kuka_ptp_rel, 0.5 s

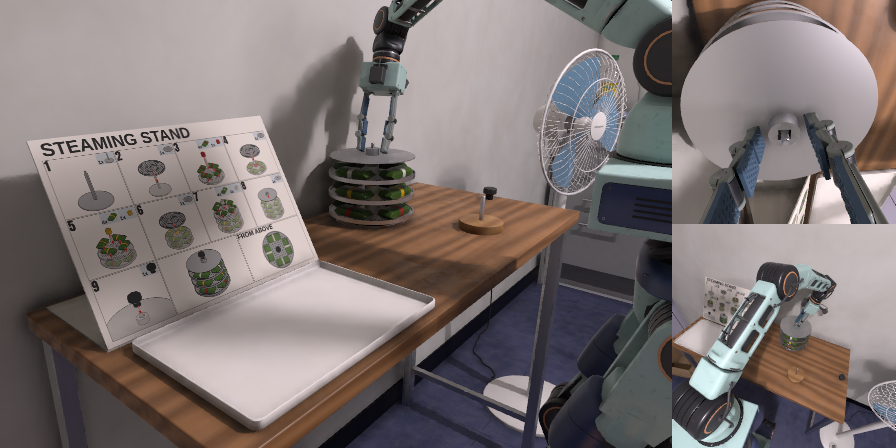R joints 14 54 -15 63 29 78 48, 612 -137 183, -5 33 -94, -99 -16 0, 46. Torso joints 403. Base. Camera 11 917 379, 53 -79 -31, -83 -56 1

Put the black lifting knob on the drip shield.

PTP_REL {A1 3.27, A2 -2.77, A3 -0.69, A4 0.11, A5 -1.12, A6 3.47, A7 -2.60}
GRIP(51.7)
